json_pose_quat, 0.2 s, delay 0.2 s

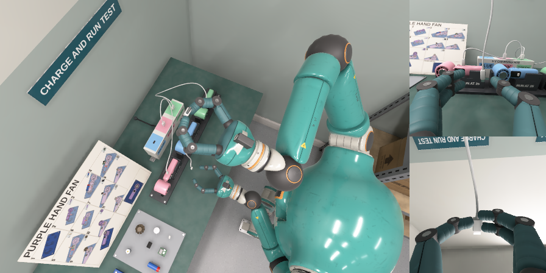R 495 42 640, 95 0 30, -1 100 0, 8, tips 0 -15 129, 12 8 130, -12 12 130. L 469 45 99, 100 1 0, 1 -100 0, 45, tips 0 32 145, 12 -30 146, -12 -30 146. Base. Camera 381 189 1012, 15 -31 -94, -90 -44 1
{"right": {"position": [0.495, 0.042, 0.640], "rotation": [0.808, -0.001, 0.590, 0.002], "gripper": 0.008, "thumb": [0.000, -0.015, 0.129], "index": [0.012, 0.008, 0.130], "middle": [-0.012, 0.012, 0.130]}, "left": {"position": [0.469, 0.045, 0.099], "rotation": [0.003, -0.707, -0.006, -0.707], "gripper": 0.045, "thumb": [0.000, 0.032, 0.145], "index": [0.012, -0.030, 0.146], "middle": [-0.012, -0.030, 0.146]}, "base": [0.000, 0.000, 0.000]}

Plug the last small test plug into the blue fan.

{"right": {"gripper": 0.000, "thumb": [0.000, -0.006, 0.124], "index": [0.012, 0.002, 0.126], "middle": [-0.012, 0.004, 0.126]}, "left": {"index": [0.012, -0.031, 0.146], "middle": [-0.012, -0.031, 0.146]}}
